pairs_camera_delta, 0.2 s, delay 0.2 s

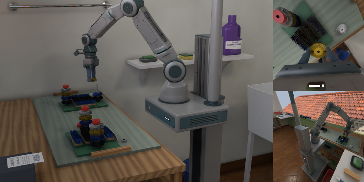R -259 -72 1913, 2 96 27, 23 -27 94, 57. Base. Camera 1465, -2 -97 -26

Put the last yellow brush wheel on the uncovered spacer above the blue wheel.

position x=-1 y=+3 z=+1 rotation rx=+0.1 ry=+0.0 rz=+0.0 grip=-10 | base forward=+0 left=+0 turn_left=+0.0
